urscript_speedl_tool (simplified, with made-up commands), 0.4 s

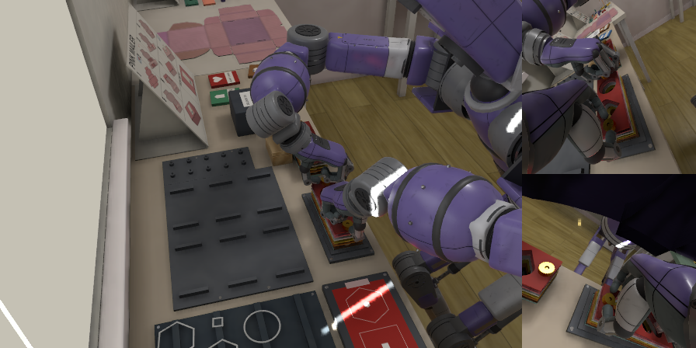R 94 665 770, 3 100 -1, 100 -3 7, 13, tips 17 27 107, 17 67 107, 7 44 73, -10 40 65. L 117 666 640, -1 100 2, 41 2 -91, 13, tips 18 -27 107, 17 -67 108, 7 -43 74, -10 -40 66. Base. Camera 717, -4 63 77, 100 7 0

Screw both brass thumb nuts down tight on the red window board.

right: speedl(in_tool([0.002, 0.003, 0.003, -0.02, 0.03, -1.21]), a=5)
right: rq_move(234)
right: set_thumb([0.000, 0.012, -0.002])
right: set_index([0.000, -0.010, 0.000])
right: set_middle([-0.003, 0.000, 0.004])
right: set_ring([0.000, 0.000, 0.000])
left: speedl(in_tool([0.003, 0.004, 0.004, -0.01, -0.03, -1.18]), a=5)
left: rq_move(233)
left: set_thumb([0.000, -0.010, 0.000])
left: set_index([0.001, 0.012, 0.001])
left: set_middle([0.000, 0.000, 0.000])
left: set_ring([0.000, 0.000, 0.000])
set_base([0.000, 0.000, 0.000])
